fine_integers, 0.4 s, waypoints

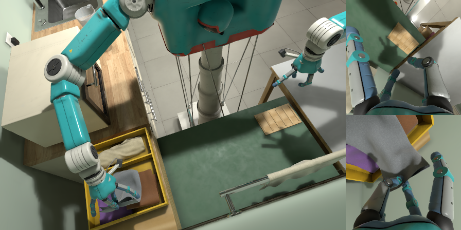R 553 -522 1067, 54 6 -84, 83 9 55, 0, tips 0 -8 125, 75 0 122, 0 3 127, -75 0 122. L 297 241 1071, 4 1 -100, -100 -2 -4, 28, tips 0 21 123, 96 0 109, 0 -21 123, -93 0 112. Base. Camera 676 -258 1773, -48 0 -88, 25 96 -14
55314,-52226,106679,18047,20007,5982,0,0,-763,12470,7463,0,12195,0,338,12680,-7546,0,12209,29682,24089,107062,-22154,21803,-385,2818,0,2083,12310,9631,0,10851,0,-2075,12302,-9264,0,11168,0,0,0

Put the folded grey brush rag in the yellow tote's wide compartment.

56001,-52312,105725,18045,19986,5983,0,0,1449,10997,7471,0,12188,0,-3049,10347,-7575,0,12156,29666,24090,107065,-22153,21802,-387,2765,0,2031,12301,9569,0,10810,0,-2064,12306,-9601,0,10802,1,0,0
